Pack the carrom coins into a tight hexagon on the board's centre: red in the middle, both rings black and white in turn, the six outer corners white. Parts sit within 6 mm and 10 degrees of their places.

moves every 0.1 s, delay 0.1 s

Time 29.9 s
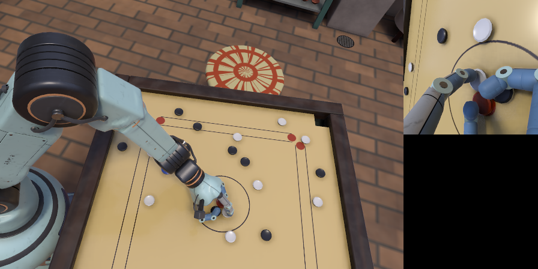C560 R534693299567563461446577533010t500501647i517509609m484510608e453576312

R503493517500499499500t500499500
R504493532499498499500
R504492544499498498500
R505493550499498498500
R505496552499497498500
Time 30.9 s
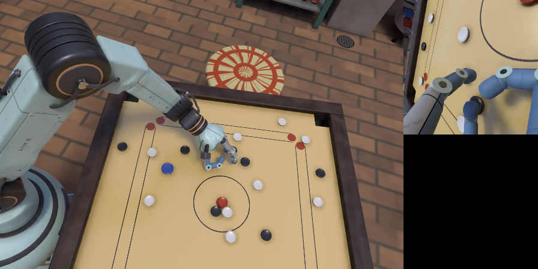C560 R538689340572559464448581527010t500500646i517509609m484510608e453582329

R502503521
R502501510
hold
hold
hold
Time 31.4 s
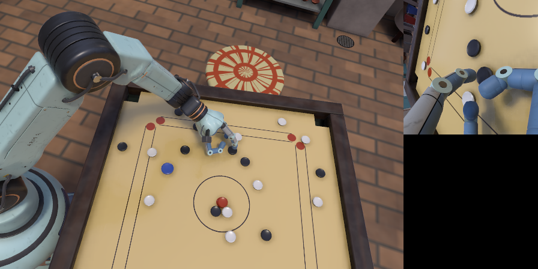C560 R539690351574557464449582525010t500500646i517509609m484510608e455586335

R500508499
R499514499
R500513500
R500507499
R498503494
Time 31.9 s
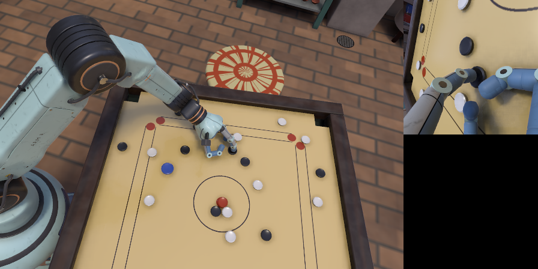C560 R539695350574557464449582525010t500500647i517509609m484510608e457588336

R497501487500499500500
R499501479
R502501472500498500500
R506500466500498500500
R509500462500498500500
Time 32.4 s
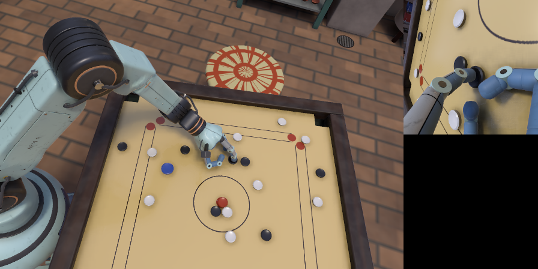C560 R539695340575557466448582524010t500499647i517509609m484510608e457586332

R507500460501498502500t500501500
R503500460502498504500
R498500458502498504500
R494500457501497503500t500502499
R491500462501498502500
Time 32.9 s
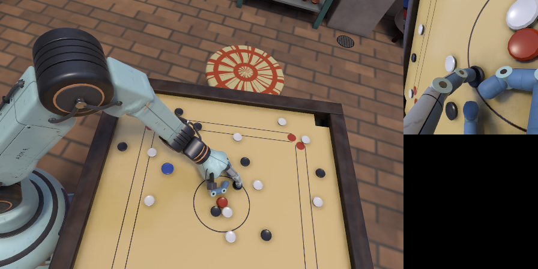C560 R541695318574561471444579523010t500499647i517509609m484510608e457581320

R492500472500499501500
R494501481
R496501488500499500500
R498500494t500502499
hold
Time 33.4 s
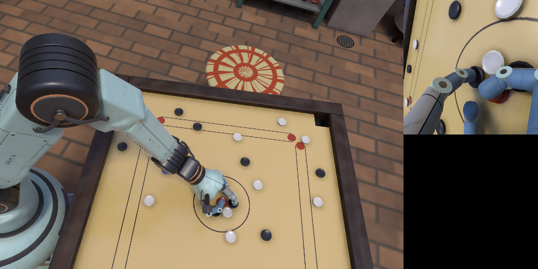C560 R537695306574562473442578522010t500500647i517509609m484510608e455578313

hold
R501495500
R501490501
R506490504500502500500
R513492509500503500500t500499500
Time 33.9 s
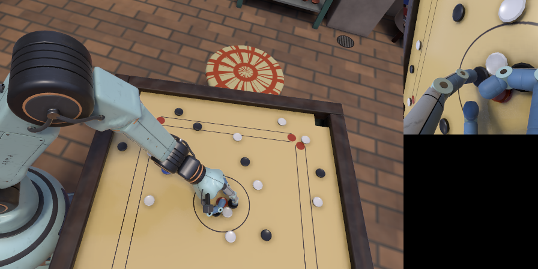C560 R538692307573562472442578523011t500501646i517509609m484510608e453576313

R524492517500505500500
R532492523500508500500t500499501
R535496526500509501500
R534500525500508501500
R524503518500506500500
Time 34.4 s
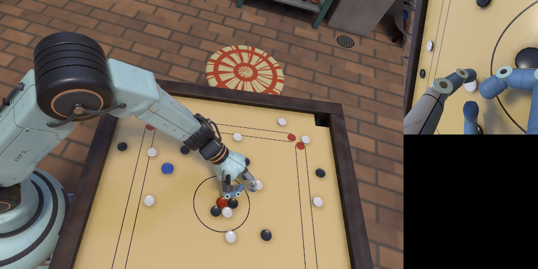C560 R554689318568563463445578530010t500500647i517509609m484510608e459583319

R515503511
R507501505500501500500
hold
hold
hold
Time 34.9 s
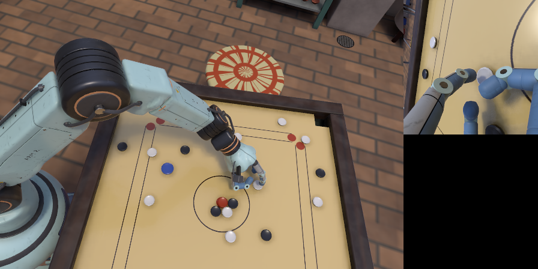C560 R558690321567563461446578532010t500500647i517509609m484510608e462587322

R500508499
R500515499
R500513500
R499507500
R495504498500501500500
